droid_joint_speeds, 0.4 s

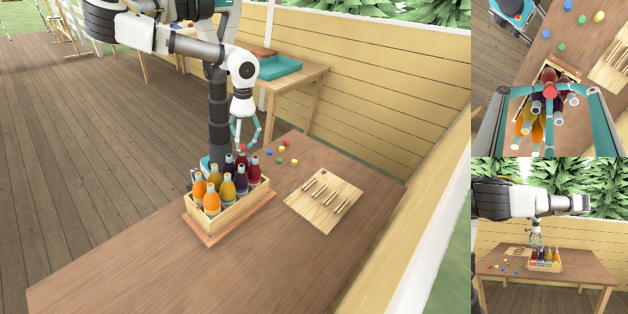R joints 94 52 -112 121 81 -72 63, 502 -203 220, 2 1 -100, 99 13 2, 25, tips 0 -18 198, 17 10 199, -17 10 199. Torso joints 485. Base. Camera 1005 -591 721, -62 44 -66, 57 82 2

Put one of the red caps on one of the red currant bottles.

[-0.02, -0.01, 0.00, -0.01, -0.02, 0.01, 0.00, 0.93, 0.000, -0.040, 0.014, 0.056, 0.032, 0.023, -0.057, 0.032, 0.027, 0.000, 0.000, 0.000, 0.000]
